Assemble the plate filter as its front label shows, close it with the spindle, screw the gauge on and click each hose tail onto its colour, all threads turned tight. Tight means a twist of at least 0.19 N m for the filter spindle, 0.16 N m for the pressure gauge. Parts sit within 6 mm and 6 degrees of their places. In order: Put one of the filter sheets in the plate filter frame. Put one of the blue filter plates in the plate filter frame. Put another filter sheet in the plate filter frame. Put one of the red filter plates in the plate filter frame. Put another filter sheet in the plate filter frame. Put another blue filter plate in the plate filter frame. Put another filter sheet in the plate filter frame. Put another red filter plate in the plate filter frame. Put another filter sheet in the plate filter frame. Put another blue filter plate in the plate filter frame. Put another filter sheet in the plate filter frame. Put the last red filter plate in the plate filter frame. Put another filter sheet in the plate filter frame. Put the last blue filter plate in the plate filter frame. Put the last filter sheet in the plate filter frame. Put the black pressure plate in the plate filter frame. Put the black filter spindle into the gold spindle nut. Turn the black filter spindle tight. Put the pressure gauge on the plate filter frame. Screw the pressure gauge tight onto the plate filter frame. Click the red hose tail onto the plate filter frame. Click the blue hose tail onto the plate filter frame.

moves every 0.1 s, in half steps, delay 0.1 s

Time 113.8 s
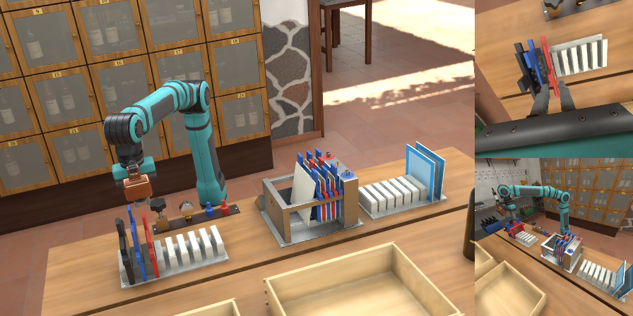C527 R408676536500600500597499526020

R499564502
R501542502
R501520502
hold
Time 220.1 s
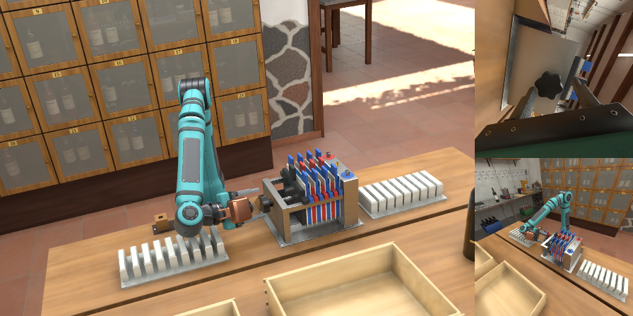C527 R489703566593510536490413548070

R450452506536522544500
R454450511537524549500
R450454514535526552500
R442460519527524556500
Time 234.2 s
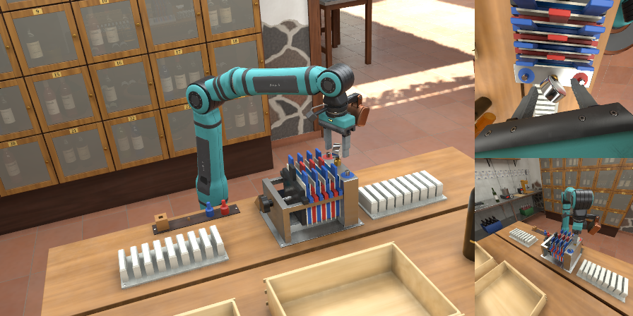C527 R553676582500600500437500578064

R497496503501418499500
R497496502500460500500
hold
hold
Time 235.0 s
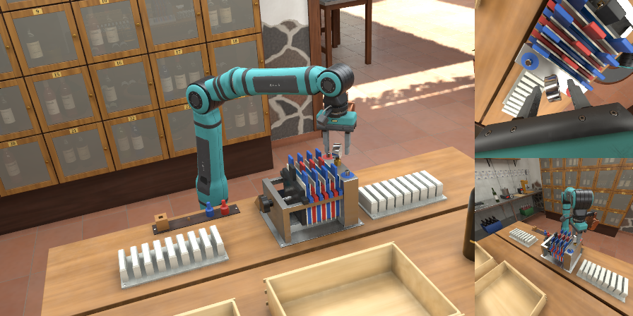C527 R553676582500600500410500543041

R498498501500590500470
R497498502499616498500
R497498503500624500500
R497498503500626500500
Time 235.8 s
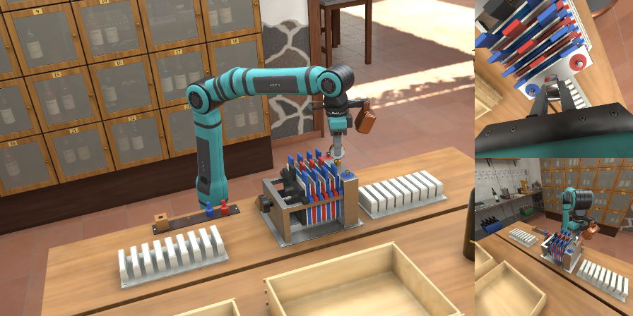C527 R554676582500600500509500600021

R497498503500626500500
R497498504500626500500
R497498503500626500500
R497498503500626500500
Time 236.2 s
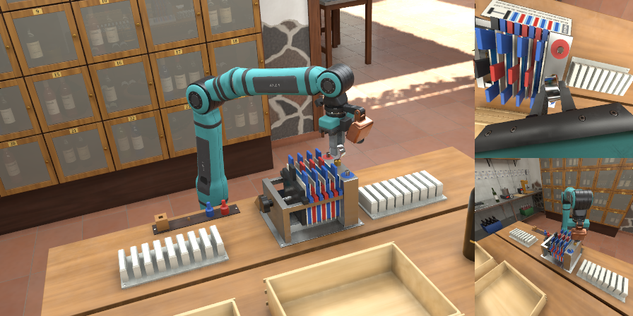C527 R554676582500600500576500564021

R498498504500626500500
R497498503500626500500
R498498504500624500500
R498498504500624500500
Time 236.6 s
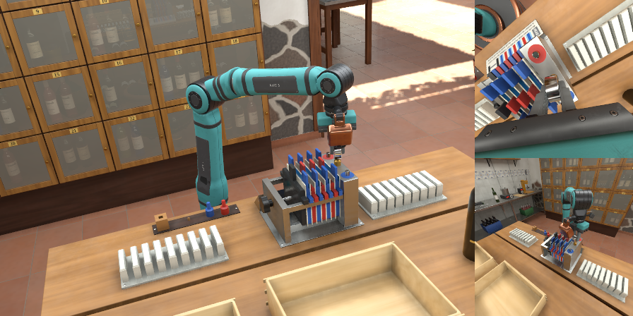C527 R554676582500600500600500492021

R497498503500626500500
R497498504500626500500
R498498504501626502500
R497498503502626501500
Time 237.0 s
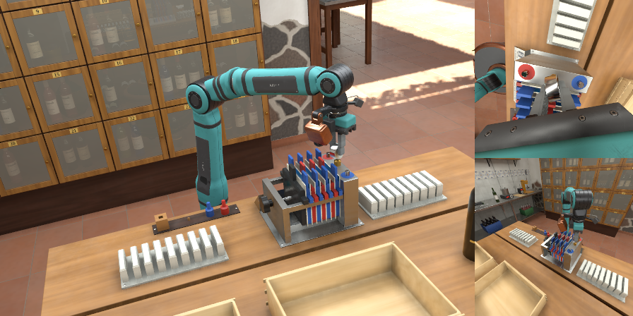C527 R554676582500600500558500418021

R498498503502626501500
R499498504502626501500
R498498504502618500500
R498498502502582500500
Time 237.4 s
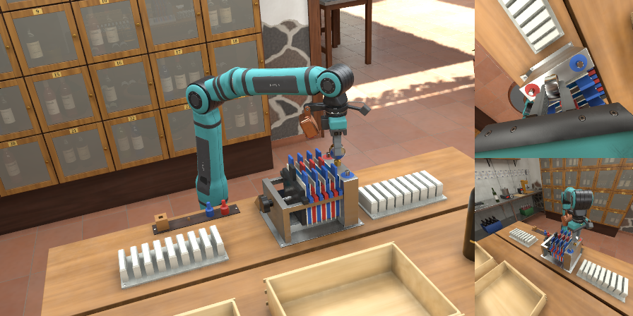C527 R554676582500600500484500401021

R499498502502540499500
hold
hold
hold
R499498503500496500540
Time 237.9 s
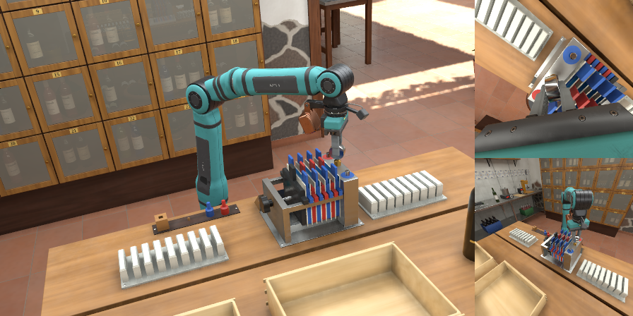C527 R554676582500600500458500409021

R499498503500486500540
R499498503502450499540
R496496502502412499519
R496496501500384500500
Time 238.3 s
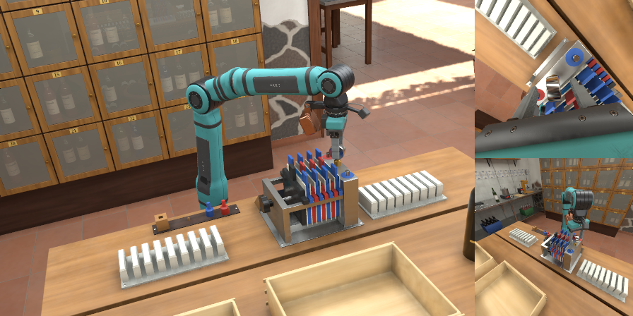C527 R554677582500600500468500405063

R496496503500376500500
R498498504500374500500
R497498503500374500500
R497498501498374499500
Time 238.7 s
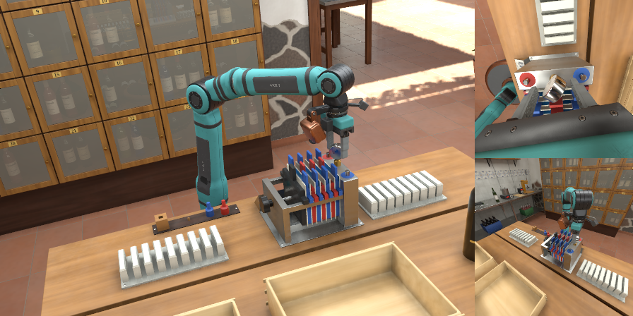C527 R554676582500600500540501408064

R498496503498374499500
R497496503500374500500
R498498504500376500500
R498498501500376500500
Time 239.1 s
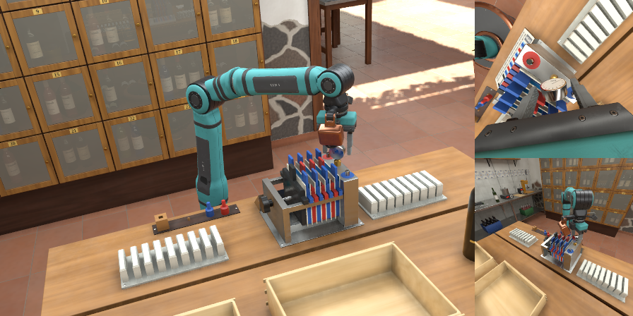C527 R554676582500600500593500463064

R498498502500374498500
R498496502500374498500
R498498502500374498500
R497498501500376500500
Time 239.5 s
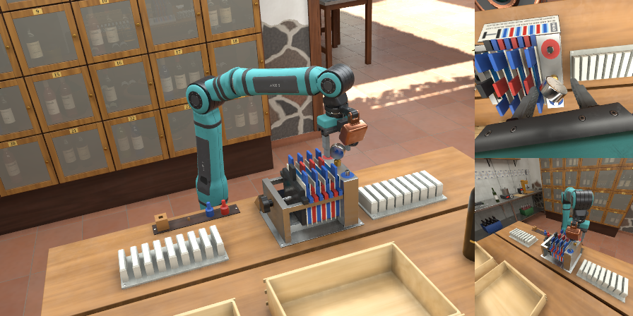C527 R554676582500600500588500547064

R497498501500374500500
R497496503500374500500
R497496502500374500500
R497496503500376500500
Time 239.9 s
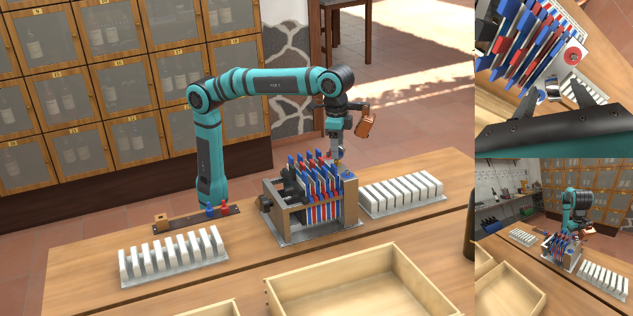C527 R554676582500600500529500596064

R498498502500376500500
R498498502500374498500
R498498502500374498500
R497496501500374500500
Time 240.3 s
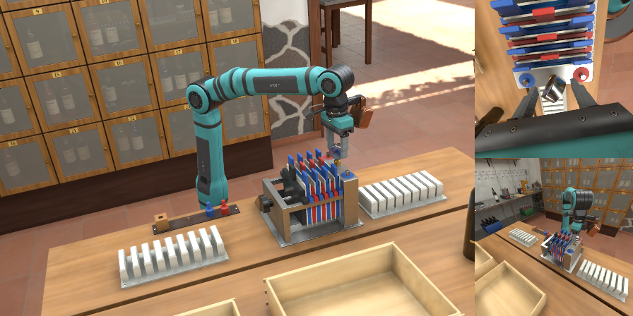C527 R554677582500600500454500589064

R497496501500382500500
R499498501500418500500
R497498502500460500500
hold
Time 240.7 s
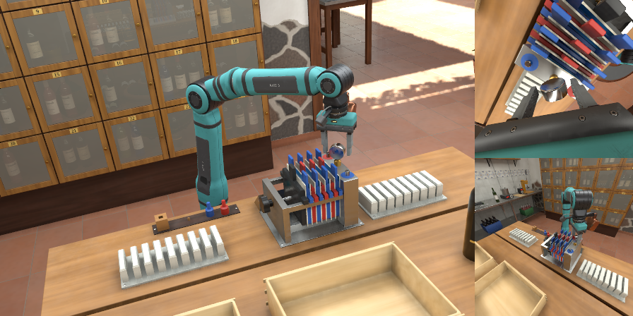C527 R554677582500600500410500543064

hold
R499496503500500500500
hold
hold
R496498502500504500460
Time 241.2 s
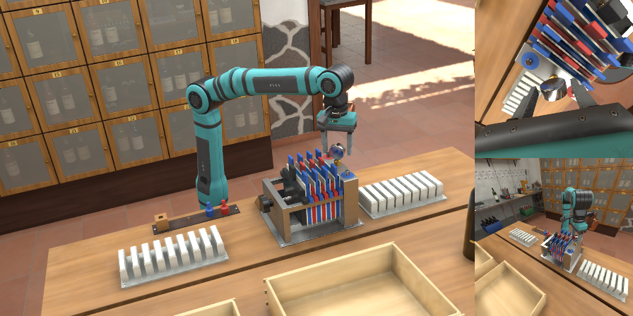C527 R554676582500600500409500542064

R496498502500514500460
R496498502500550500460
R496498502500588500490
R497498502500616500490
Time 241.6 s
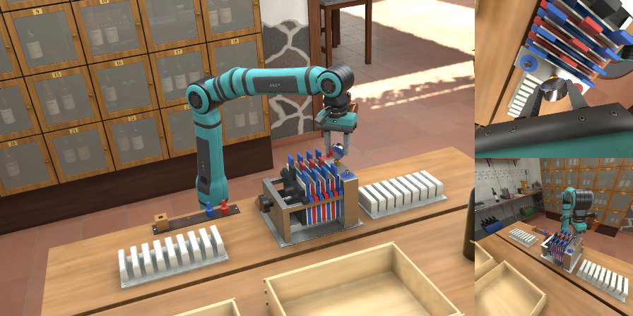C527 R554676582500600500418500557046

R497498503500626500490
R497498503500628500500
R496498503500628500500
R497498503500626500500
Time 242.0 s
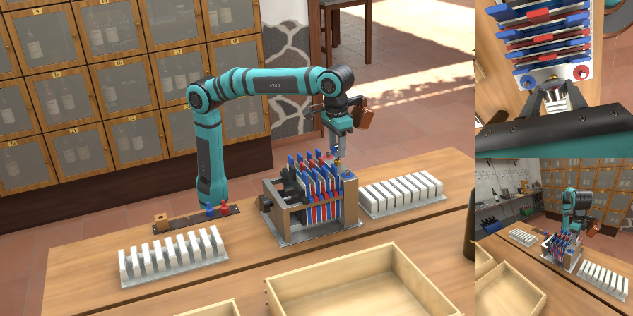C527 R554676582500600500480500598046

R498498504500626500500
R496498502500626500500
R497498503500626500500
R497498504500626500500
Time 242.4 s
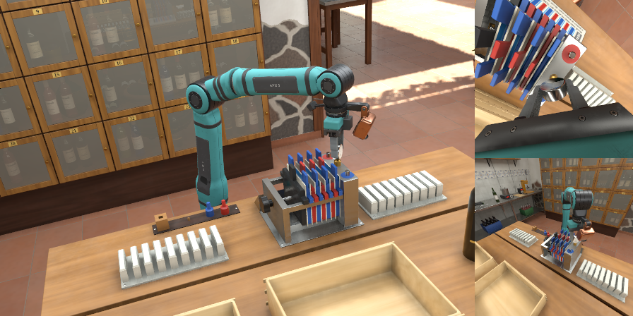C527 R554676582500600500554500584046

R497498502500626500500
R497498503500626500500
R498498503500626500500
R497498503500626500500
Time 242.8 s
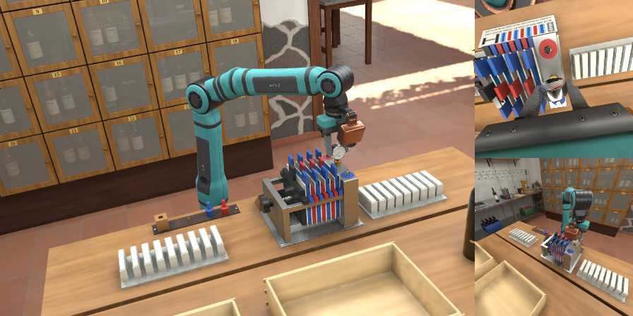C527 R554677582500600500598500522046

R498498504500626500500
R498498504500626500500
R497498503500626500500
R497498504500626500500
